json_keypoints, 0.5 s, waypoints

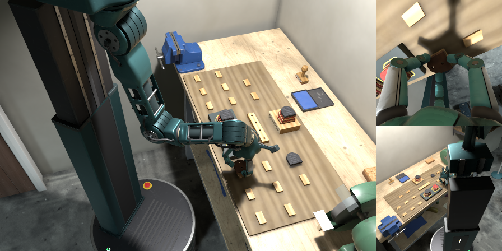R 428 63 908, 0 0 -100, -34 -94 0, 42, tips 0 -30 152, 23 13 151, -26 15 152. Base. Camera 550 -613 1870, -28 60 -75, 91 41 -1
{"arm": {"points": [427.8, 63.7, 1027.6, 438.1, 92.3, 907.6, 417.3, 34.4, 907.7], "thumb": [0.0, -29.8, 151.7], "index": [23.3, 13.4, 151.4], "middle": [-26.4, 15.3, 151.6]}, "base": [0.0, 0.0, 0.000]}

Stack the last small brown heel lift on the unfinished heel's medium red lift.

{"arm": {"points": [387.4, 139.7, 1072.2, 395.4, 161.4, 952.2, 379.7, 117.3, 952.3], "thumb": [0.0, -4.7, 140.2], "index": [-6.7, -4.0, 133.1], "middle": [5.2, -3.5, 133.1]}, "base": [0.9, 0.0, -0.001]}
